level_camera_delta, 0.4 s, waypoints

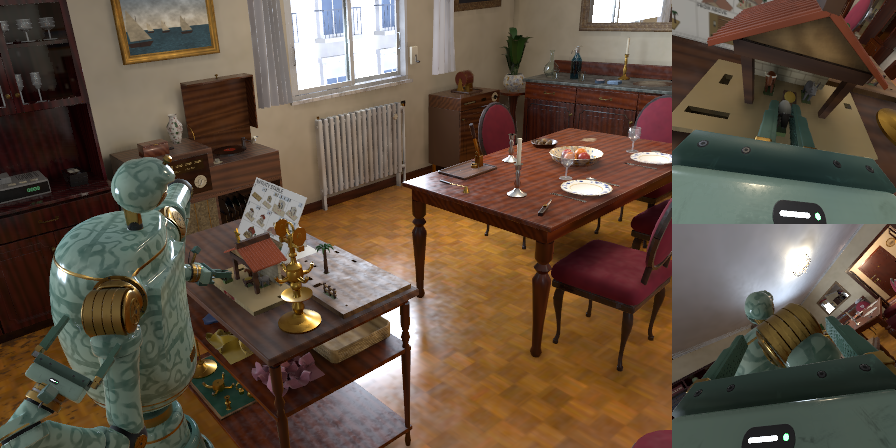R -546 618 984, 44 -51 74, 85 51 -16, 110. L -478 962 1911, 75 36 55, 60 -1 -80, 17. Base. Camera 1814, -3 38 92, 100 7 0

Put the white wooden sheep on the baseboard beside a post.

R500500500500500500500 L469510595500500501483 B500500500
